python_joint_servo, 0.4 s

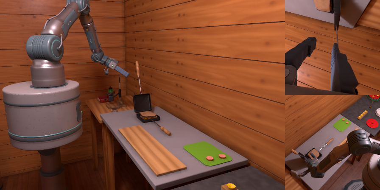R joints -64 50 100 92 -50 -43, 481 488 307, 82 -7 -57, 3 100 -8, 47. Torso joints 454. Base. Camera 250 -1153 568, 20 95 -24, 98 -21 0
arm.servo_j([-1.116, 0.866, 1.746, 1.606, -0.878, -0.756])
arm.gripper.move(0.047)
torso.move(0.454)
base.move(0.000, 0.000, 0.000)

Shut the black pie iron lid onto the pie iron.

arm.servo_j([-1.126, 0.902, 1.590, 1.573, -0.911, -1.086])
